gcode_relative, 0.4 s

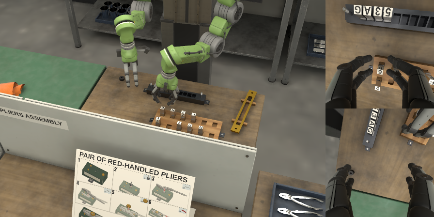R 348 -174 157, 2 5 -100, 96 28 4, 126, tips 18 -74 147, 18 74 147, -18 74 147, -18 -74 147. L 410 -14 85, -2 -14 -99, -2 99 -14, 34, tips 18 25 146, 18 -25 146, -18 -25 147, -18 25 147. Base. Camera 1652 297 1330, -68 -17 -71, -22 97 -3

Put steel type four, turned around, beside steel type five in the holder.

T2 G91 G1 X38.5 Y-10.4 Z-0.2 A3.8 B2.4 C32.6 S34.1
